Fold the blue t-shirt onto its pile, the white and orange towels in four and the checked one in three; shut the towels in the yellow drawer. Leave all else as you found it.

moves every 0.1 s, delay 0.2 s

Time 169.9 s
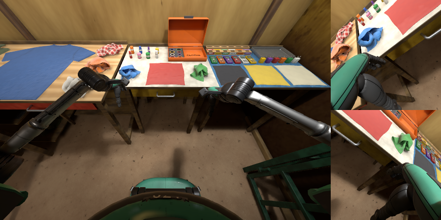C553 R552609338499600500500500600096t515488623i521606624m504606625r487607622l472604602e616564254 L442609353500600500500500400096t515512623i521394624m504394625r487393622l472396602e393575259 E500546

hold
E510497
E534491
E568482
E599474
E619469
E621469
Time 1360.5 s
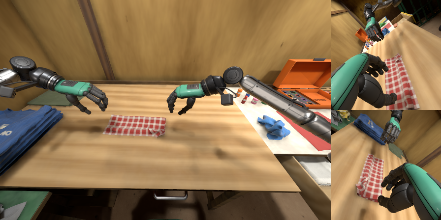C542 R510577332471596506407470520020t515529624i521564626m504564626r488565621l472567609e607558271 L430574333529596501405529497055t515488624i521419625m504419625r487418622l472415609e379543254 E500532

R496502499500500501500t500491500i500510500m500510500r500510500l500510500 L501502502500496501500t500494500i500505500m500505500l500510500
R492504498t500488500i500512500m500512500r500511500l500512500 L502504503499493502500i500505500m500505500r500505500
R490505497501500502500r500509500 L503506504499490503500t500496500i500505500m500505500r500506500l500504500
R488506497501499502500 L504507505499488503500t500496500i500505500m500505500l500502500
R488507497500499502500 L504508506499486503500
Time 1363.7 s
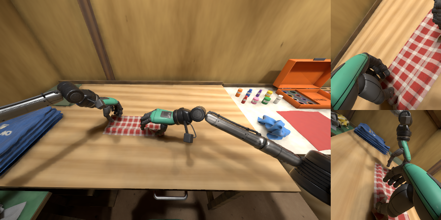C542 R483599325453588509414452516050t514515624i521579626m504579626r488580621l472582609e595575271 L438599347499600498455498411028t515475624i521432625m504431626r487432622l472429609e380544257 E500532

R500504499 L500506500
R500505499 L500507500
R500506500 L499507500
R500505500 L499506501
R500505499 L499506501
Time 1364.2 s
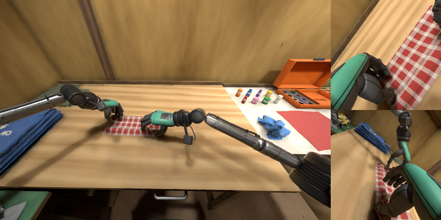C542 R483602325453588509414452516050t514515624i521579626m504579626r488580621l472582609e595576271 L438603347499600497455497411028t515475624i521432625m504431626r487432622l472429609e380545258 E500532

R501504499 L500506500
R501504500 L500506500500500501500
L500504500
R500502500 L500502500
Rt500498501 L500501500
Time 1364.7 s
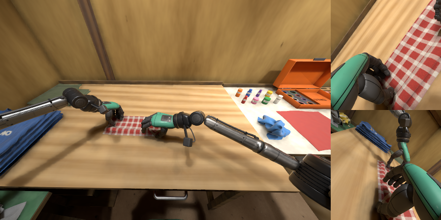C542 R483604325453588509414452516049t515515624i521579626m504579626r488580621l472582609e595577270 L438606348498600497455497411028t515475624i521432625m504431626r487432622l472429609e381546258 E500532

hold
Rt501497501
Lm500501499
Rt501496500
hold
R501503499t500495500
R502502498 L500500500499500500500
R503502498
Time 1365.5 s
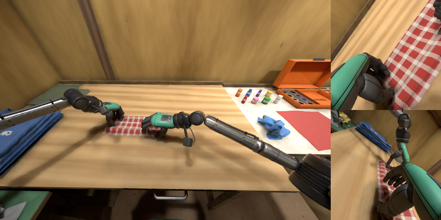C542 R483604325453588509414452516048t515516624i521579626m504579626r488580621l472582609e595577270 L438607348498600497455497411028t515475624i521432625m504432625r487432622l472429609e381546258 E500532

R503502498t501494500 L501500501499500501500
R504502498t501493500 L500501501499500501500
R505502497 L500501500
R505502497t501493500 L500501500499500500500i500499501m500499501
R505502498
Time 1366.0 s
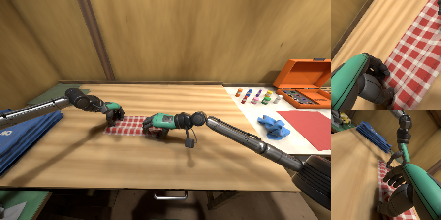C542 R485604324453588509414452516049t515516624i521579626m504579626r488580621l472582609e596577269 L438607348497600496455495411027t515475624i521433625m504432625r487432622l472429609e381546259 E500532

R504502498
R504502498t500493501
R505502498 Li500498500
R505502498
R505502499t500493500
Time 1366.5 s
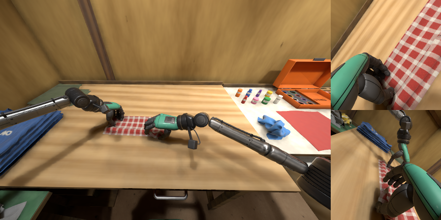C542 R487604323453588509414452516049t515515624i521579626m504579626r488580621l472582609e598577268 L438607348497600495455495411027t515475624i521433626m504432625r487432622l472429609e381546259 E500532

R505502499
R504503499
R503503499t500493500
Li501498500m500498500
hold
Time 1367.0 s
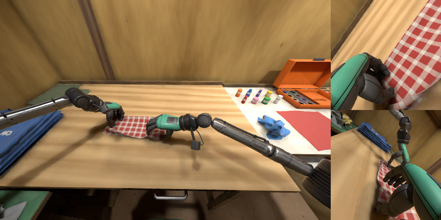C542 R489604322453588509414452516050t515515624i521579626m504579626r488580621l472582609e600576267 L438607348497600495455495411028t515475624i521432625m504432625r487432622l472429609e381546259 E500532

hold
Lm500499501
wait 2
R501502500 L500500500i500498501
R501500500 L500499500
R501498501t499493500 L500497499
R501496501 L500495499
R501494502 L499493499i499501500
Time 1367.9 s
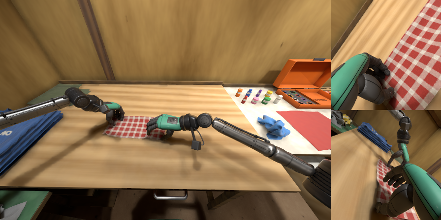C542 R489604322453588509414452516051t515513624i521579626m504579626r488580621l472582609e600576266 L438606348497600495455494411029t515475624i521431626m504431626r487432622l472429609e381546259 E500532

R500492502t500501500i500498500m500497500r500498500l500498500 L499492499t500503500i500499499m500498499r500497500l500497500
R499492503500499498500t500505500 L500492498500505500500t500506500i500496499m500495499r500494500l500494500
R499493504499499496500i500498500r500498500l500498500 L500493498501510499500
R499494505499498495500t500506500 L499494498501514499500i500496500
R499495505499498494500t500501500i500499500 L499496497501515499500
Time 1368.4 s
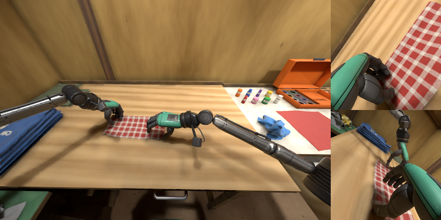C542 R489601323454588509413453516053t515510624i521578626m504577626r488579621l472581609e600575268 L438603347497600495452494412033t514477624i521429625m504429625r487429622l472427609e381545258 E500532

R499496505499498494500t501505499i500497499m500499499 L499496497501515499500
R499496506499498494500t500502500i500499500m500500499 L499496496501516498500
R499496507500497494500t500503500 L498497496500516498500
R498497506500497493500i500502500m500501500 L498497496500515499500
R498499507499498493500i500501500 L499497497501515499500
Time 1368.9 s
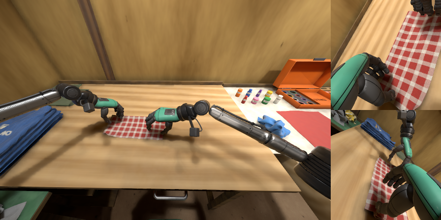C542 R489599326463593506408463514045t515516624i521575625m504576625r488578621l472580609e596571273 L437601346498600498430497429040t514481624i521426625m504426625r487426622l472424609e380545257 E500532

R498498507499498494500 L499498496501516499500
R499499507499498494500e492490511 L499499496501516499500
R499500507499498494500 L499499496501515498500
R499500507499498494500 L498500497501515498500e503499505
R498501507499498494500r500498500l500498500 L498501497501515499500t501501500i500499500m500498500r500498500l500498500
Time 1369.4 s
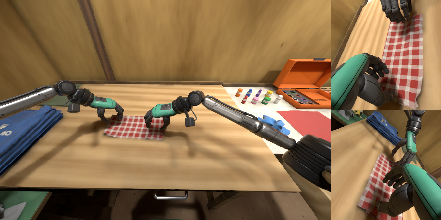C542 R488598330474597503404474510045t515517624i521577625m504577625r488578621l472580609e591567279 L437600344500600500412500452040t514481624i521426625m504426625r487426622l472424609e381547258 E500532

R499503507500498493500t500505500i500497500m500499500 L499501497500516500500
R499505506500497493500t500501500i500499500r500499500l500499500 L499503496499516500500
R499504507500497493500t500504500i500498500 L499504497500515500500
R499505506500498493500t500498500i500501500 L499505497500515500500
R498506505500498493500 L499505498500514500500
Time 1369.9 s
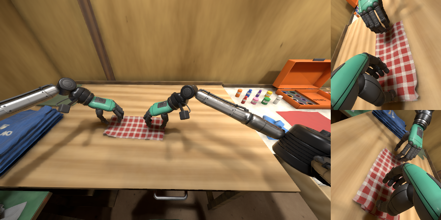C542 R488600334486599501401486505041t515520624i521575625m504576625r488576621l472578609e585564284 L436601342502600500402502479042t515481624i521425625m504424625r487424622l472422609e383548262 E500532

R499507504500498493500t500498500 L499506498500512500500
R500508504 L499508498500507500500
R500508503 L500508498
R500508502i500499500 L500508498
R500507502 L500507499
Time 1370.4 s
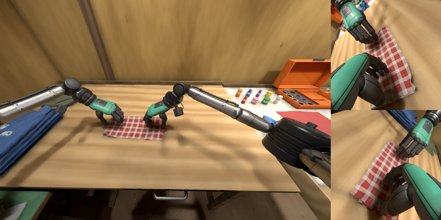C542 R488604336498600500400498502043t515518624i521576625m504576625r488576621l472578609e580562288 L436604341502600500400502501042t515481624i521425625m504424625r487424622l472422609e386550266 E500532

R500506501 L499505499
R500504501 L499503500
hold
Lt500501500
hold
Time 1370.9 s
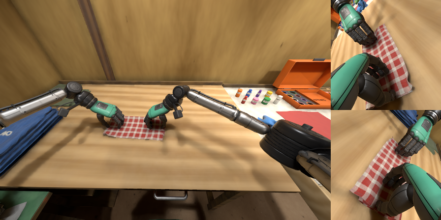C542 R488607337498600500400498502042t515518624i521575625m504576625r488576621l472578609e579564287 L435607341502600500400502501042t515481624i521425625m504424625r487424622l472422609e386551265 E500532

hold
R500501500 L500501499
R500502500t500502500i500498500m500498500r500498500l500498500 Lt499499500i500502500m500502500r500502500l500502500
R499502499t500505499m500499500r500494500l500494500 L501501500t500494500i500503500m500501500r500506500l500506500
R498501500t501512498i500494499m500498500 L502501500t501486498i500507499m500503499
R498501500t502522495i500489498m500495499r500495500l500495500 L503501500t502475494i499512498m500506499
R498500500t503529491i500484496m500492498r500497500 L503501500t503470490i499516496m500509498r500503500l500503500
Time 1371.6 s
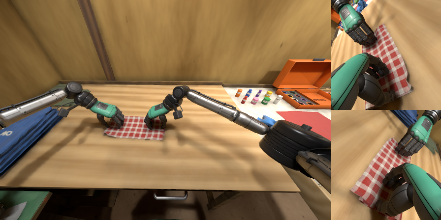C541 R488608338498600500400498502040t515519624i521574625m504575625r488574621l472576609e579564288 L435608341502600500400502501040t515480624i521426625m504425625r487426622l472424609e386551266 E500532

R497500500t502524492i500486497m500491498r500497500l500497500 Lt502479493m500509499r500504500l500504500
Rt501513496m500493499r500495500l500495500 L502500500t501492498i500507499m500507499r500506500l500506500
R498499500t500502501i500496500m500495500r500494500l500494500 L503499500t500501502i500503500m500504500r500506500l500506500
R498499500t499498502i500497500r500494500l500494500 L503499500t499504503i500503501m500502501r500506500l500506500
R498500500t499495503m500499501r500495500l500495500 L502499500t499506503i500501500r500505500l500505500
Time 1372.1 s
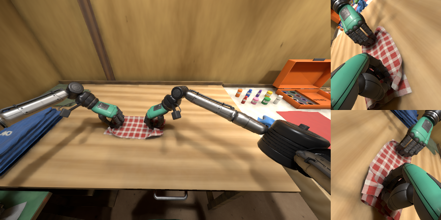C542 R487608337498600500400498502001t517547617i521560623m504565623r488568621l472570610e578564288 L437608341502600500400502501001t517453618i520439623m504435623r487433622l472431609e387551266 E500532

R498500500t499494503i500498500m500499501r500496500l500496500 L502500499t499506503l500504500
R498500500t499494503i500500501r500497500l500497500 L502500499t499505502i500499500r500503500l500503500
R498500500t500497502i500500501r500497500l500497500 L502500500i500500501m500501500
R497500500t500500501i500499500m500499500 L503500500t500498499i500502500m500501500
Rt500504499i500497499m500498500r500498500l500498500 L503500500t501494498i500504499m500502500l500501500
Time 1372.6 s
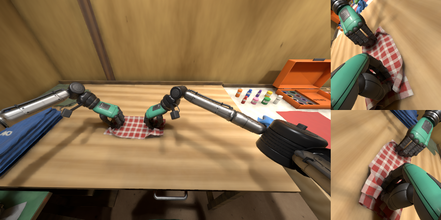C542 R486608338498600500400498502004t516541621i521558624m504562624r488560622l472562610e577564288 L438608340502600500400502501006t516460622i520441623m504438624r487440622l472438609e387551266 E500532

R498499499t501508497i500495498m500496499r500498500l500498500 L503500500t502487495i500507498m500504499r500501500
R498499499t501510496i500494498 Lt502485494i500508498m500505499
R497500500t502514494i499492497m500495498 L502499499t502480490i500512496m500506498r500502500l500501500
R497500500r500499500 L502500499t502481491l500502500
Rt502509496i499493498m500497500l500499500 L502500500t502484492m500503499r500502500l500503500
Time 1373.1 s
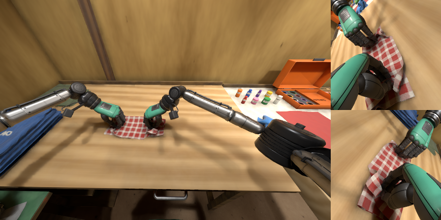C542 R484608337498600500400498502000t516544621i521556623m504559623r488557622l472559610e576564288 L439608341502600500400502501000t516456621i521443624m504442623r487442622l472440609e387552266 E500532

Rt502507498r500498500l500498500 Lt502487495i499511496m500502500r500502500
Rt502505498i500493498 Lt501490496i499510497r500502500l500502500
Rt502506498i500492498r500498500l500498500 Lt501489496
Rm500498500r500498500 Li498511496m500503499r500502499l500502500
Rt503510496i499490496m501497499l500498500 Lt502485493i498513495m501504499
Rt504519490i499485493m501494498 Lt503478489i498517493m501506498
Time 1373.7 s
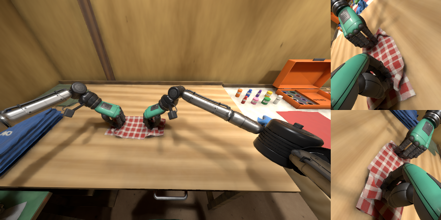C542 R484608337498600500400498502000t515548620i521555624m504555623r488554622l472556610e575564288 L440608341502600500400502501000t516454621i522442625m504444623r487445622l472444609e387552267 E500532

Rt504521489i499484493r500499500 Lt504477488i499518493r500501500
hold
Rm500494497r500499500l501499500 Lt504477487i500519492m500507497r500501500l500501500
Rt504519489i497484493r500498500 Lr500501500
Rt500490505i498501501m500501502l500497500 Lt504476487
Rt500492505i497498501m500498502r500495500l500495500
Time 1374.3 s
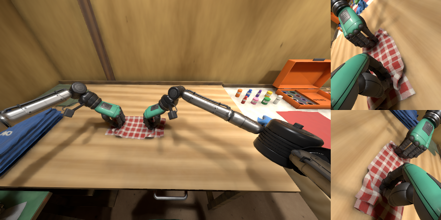C542 R484608337498600500400498502000t515551619i523554624m504554624r488552622l472554610e575564288 L440608341502600500400502501000t515454621i520442625m504445624r487447621l472445609e387552267 E500532

Ri497498501 Li500520492r500501500
Rt501497503i499495500m500495500 Ll500501500
Rt501500502i500493499m500494500 Lm501507497
Rm500494499 Lt503476487m501507497r500501500
Rt502507497i498491497m500495498 Ll500501500
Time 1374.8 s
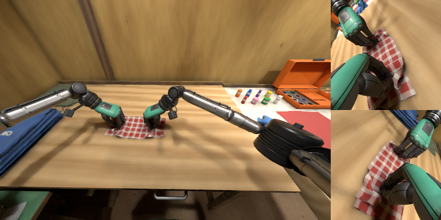C542 R484608337498600500400498502000t514546623i522553626m504553626r488547622l472549610e575564289 L440608341502600500400502501000t516453621i525443625m504446624r487448621l472446609e387552267 E500532

Rt504523490i497483493m501491495
Rt504523490m501491495 Lt503478488i494517493
Rt503512495i499490496m501496497r500504500l499504500 Lt501488495i494511496m500504499r500498500l500498500
R500501500t503496500i500500499m500503498r500507500l499506500 Lt499503501i495504498m499500500r500495500l500495500
Rt502489501i500503499m500506499r500510501l500508500 Lt499510503i497500500m499498501r500494500
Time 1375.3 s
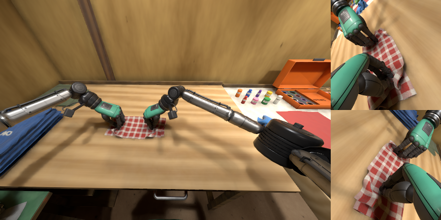C542 R484608337498600500400498502000t513549624i521552626m503551627r488547622l473549610e575564289 L440608341502600500400502501000t516453621i526444625m505445624r487449621l472447609e387552267 E500532

Rt502489501i500505500m500506500r500507500l500506500 Lt501512504i498500500m500498501l500495500
Ri499505499m500504500l500505500 Lt501511503
Rm501502500l500503500
Rt501496501i499503500 Li499499500
Rt500494500i500503500m500502500r500503500l500503500 Lt501506501i499496500m500496501r500497500l500498500
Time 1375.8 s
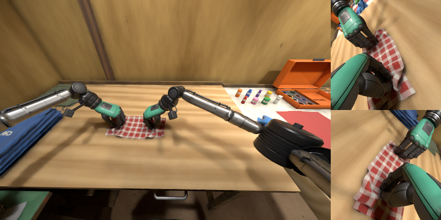C542 R484608338498600500400498502001t515539624i521555625m503556625r488557622l472558609e575564289 L440608341502600500400502501003t515462624i521444625m504444625r487443621l472441609e387552267 E500532

R501500500i500501500m500502500 L499501500
Rt500492500i500503500m500504500r500504500l500504500 L498501500t500508501i500493500m500493501r500496500l500496500
R502500500t500493500r500503500 L497501500t500508500i500494500m500494500r500497500
R503500500t501491500i500504500m500505500r500504500l500504500 L497501500t500509500i500494500m500493500r500497500l500496500
R503500500 L497501500t500509500i501497500m500494500r500497500l500497500
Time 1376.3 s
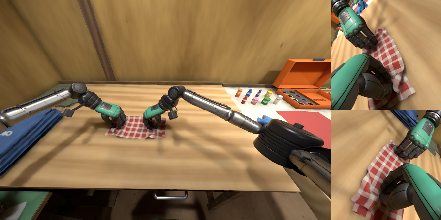C542 R484608337498600500400498502010t515534624i521559625m504559625r488560621l472562609e575564288 L440608341502600500400502501010t515466625i520441625m504441626r487440621l472439609e387552267 E500532

R502500500t500492500i500505500m500504500r500504500l500504500 L497501500t500510500i501496500m500493500r500495500l500495500
R502500500t500494501r500503500 L497501500
R503500500t500493501i500505501m500504501r500505500l500505500 L496501500t500509500i500496500m500493499r500495500l500495500
R503500500 L496501500m500495500l500497500
R503500500t500493500i500504500m500505500r500505500l500505500 L496501500t500509500i500497500m500497500r500496500l500496500
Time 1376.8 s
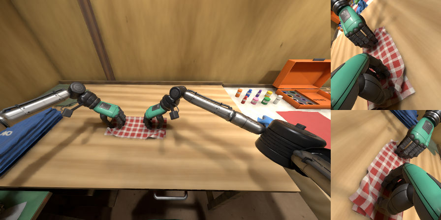C542 R485608337498600500400498502025t515525624i521565625m504565625r488565621l472567610e576564288 L438608341502600500400502501027t515474624i521434625m504432625r487434621l472432609e387552266 E500532

R503501500r500503500 L496501500t500507501m500498501l500498500
R503501500t500493500i500504500m500505500r500504500l500504500 L496501500t500505501i500499500m500499500r500499500l500499500
R503500500 L496501500t500502501i500499500r500499500l500499500
R503500501t500492501i500505500m500505500r500504500l500504500 L496501500i500496501m500499500r500496500l500496500
R503501501m500503500 L496501500i500495500r500495500l500495500
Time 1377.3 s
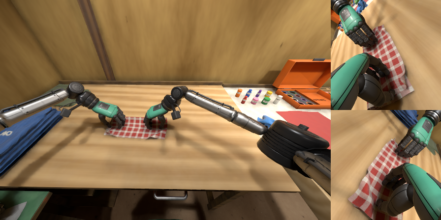C541 R487608337498600500400498502035t515520624i521570625m504570625r488571622l472573610e577564288 L437608341502600500400502501037t515480624i521430625m504426625r487430621l472428609e387552266 E500532

R503501500t500492500i500505500m500504500r500504500l500505500 L496501500t500506500i500494500m500497500r500494500l500493500
R503501500m500503500r500503500 L496501500t500507501i500495500m500497500
R503501500 Lt500508501i500497500
L497501501t500508501
Rt499496501 Lt500509501
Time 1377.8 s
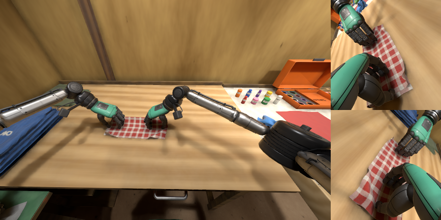C541 R488608338498600500400498502046t515515624i521577625m504576625r488576622l472579610e579564287 L436608341502600500400502502040t515479624i521424625m504424625r487424621l472421610e386551266 E500532

Rt499497501
Rt500502501i500498500m500499500r500497500l500498500 Lt500509501
Rt500508499i500496499m500498499r500494500l500494500 Lt500510500
Rt501508499r500495500 Lt500511500i500499500m500499500r500499500
R500501500500500498500t500504500i500499500m500499500r500499500l500498500 L499501500500500502500
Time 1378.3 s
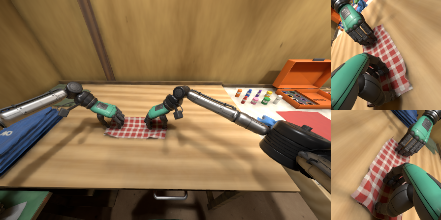C541 R488608338498600500400498502048t515514625i521577625m504577625r488577622l472580610e579564287 L435607341502600500400502502043t515481624i521423625m504423625r487423621l472420610e386551266 E500532

R499500500500500495500t500497501i500503501m500502501r500505500l500504500 L499501500500500504500e500494502
R499499500499500493500t500493501i500505501m500503501r500507500l500506500 L499500500500500507500
R500499500499500491500t500492500i500505500m500503500r500506500l501506500 L500499500500500509500t500507500i500495500m500495500r500494500l500495500
R501500500500500492500t500489500i500510500m500509500r500509500l501509500 L500500500500500508500t500505500i500490500m500490500r500491500l501493500
R502500500500500495500t500487500i500517500m500516500r500512500l500511499 L499501500500500506500t500502500i500489500m500489500
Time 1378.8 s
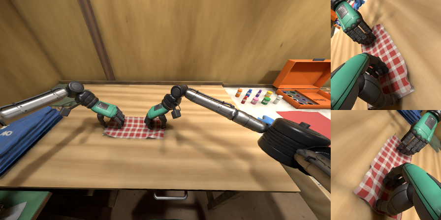C542 R489608337504600500400504502042t515519625i521576625m504577625r488576622l472578610e577562289 L435607341496600500400496502055t515491624i521421625m504422625r487422621l472420610e386550266 E500532

R503500500t500487500i500522499m500520499r500514500l500511498 L499501500t500499500i500490500m500490500
R503502500500500500500t500491500i501519498m500518499l500507497 L499502500499500500500t500498500i500492500m500493500l500497500
R503503500500500502500i501513498m500512499
R503502500r500501500 L498503500500500499500m500497501
R504502500500500501500i500502500 L498503500500500499500i500498500
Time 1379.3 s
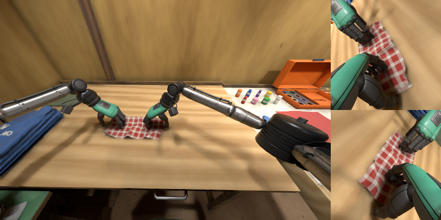C541 R490607338511599500401511502079t515502625i521597625m504596624r488593622l473592608e576560290 L434607341488599500401488501068t515494624i521411625m504411625r487413621l473412609e387549267 E500532

R503503500500500502500i500497500m500501501 L498504500500500498500m500499501
R503504500500500505500i500492501m500499501 L497504500499500496500i500501500m500501501
R504504500499499507500i500491501m500497501e510505495 L497505500499500493500m500502501
R504504500499499508500m500495501 L497505500500500491500i500502500
R503504500500500508500m501494501 L496504500500500492500i500503500m500503501
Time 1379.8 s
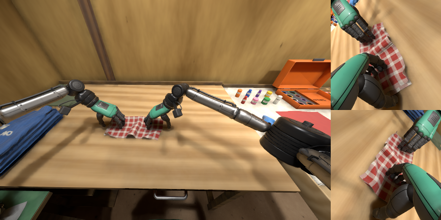C541 R492608338506600500400506502085t515500625i521600624m504601624r488594622l473591608e579562288 L433607341493600500400493502069t515493624i521409625m504409625r487413621l473410609e386549267 E500532

R502503500500501506500m501493501 L497503500500500494500i500503500m500503500
R502502500500500503500m500494501 L498503500499500496500m500504500
L499503500
R501503501500500501500m500499500
L500504500500500499500
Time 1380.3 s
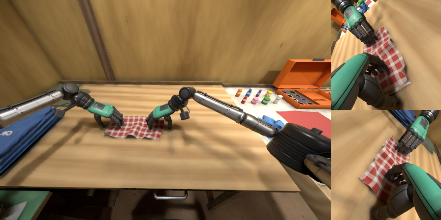C541 R493608338494600500400494502078t515501625i521594625m505594626r488594622l473591608e583565286 L433607341506600500400506502065t515493624i521413625m504412626r487413621l473410609e386551265 E500532

R500503500
hold
Ri500498501l499502499 Lt501499500r500501500
Rt500501500i500497501r500498500 Lt501497500i500501500l500502500
R499503500t500507501i499494501m500498500r500496500l499500500 L501503500t501492500i500504500m500502499r500503500l500504500
R498503500t501517500i499490500m500495499r500494500l499499500 L502503500t501484499i500508500m500505499
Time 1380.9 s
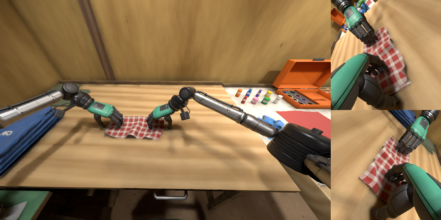C541 R493608337494600500400494502077t515501625i521593625m504593626r488594622l473591608e583565286 L433607341506600500400506502065t515493624i521413625m504413626r487413621l473410609e386551265 E500532

R497503500500500502500t502530498i499485499m500492499r500495500 L503503500499500498500t502474497i500513499m500508499r500504500l499504500
R496504500t502530497i500487499m500493499r500496500l499500500 L504503500t502473496i500513499m500508499
R496504500t502530494i500485498m500489499r500493500l499497499 L504503500500500498500t500503501i500501500m500500501r500501500l500501500
R496503500t499486500i501507500m499499501r500498500l500498500 Lt499508502i500499501m500500501r500505500l500504500
R497502500500500502500t498481502i501506501m499498501r500495500l500500499 L502501500500500499500t498516503i500497501m500503501r500506500l500505500
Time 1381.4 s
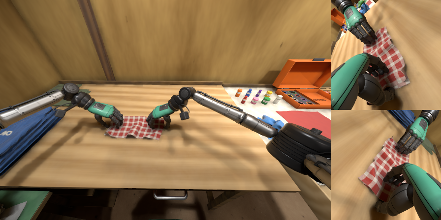C542 R492608338494600501400494502045t516521624i520578625m505586625r488587622l473586610e583565286 L433608341507600500400507502034t516472622i521425625m504421625r487418621l472416609e386552265 E500532

R497501500t498478503i501512501m500502501r500499500l500501499 L501502500500500499500t498515502i500499500m500504500r500504500l500504500
R498503500i500501500m500497500r500496500l500499499 L501503500t498512502i500501500m500501500l500501500
R498504501499500501500t500490501m500498500r500499500 L501504500500500499500t499504501m500501500r500503500l500503500
R499504501t501494501i499500500m500499500 L501504500499500498500t499503500r500501500l500501500
R499505501500500501500t501498500i499500500r500497500l500497500 Lt500500499m500501500r500505500l500505500
